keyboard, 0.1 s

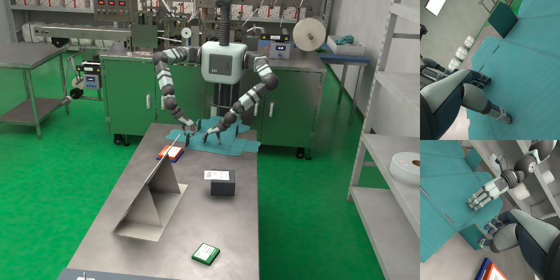R -91 936 1991, 0 100 0, 98 0 -21, 21, tips 13 23 105, 18 56 105, 3 56 105, -10 55 103. L 47 1000 2032, -4 100 1, 96 4 -28, 80, tips 14 8 104, 18 -84 105, 4 -86 105, -11 -84 102. Base. Camera 1814, 1 44 90, 100 -3 0

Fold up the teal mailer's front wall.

R> f2 w1 x8 thumb 0 1 0 index 0 -1 0 middle 0 -1 0 ring 0 -1 0 L> x16 thumb 1 0 -1 index 0 4 1 middle 0 1 -1
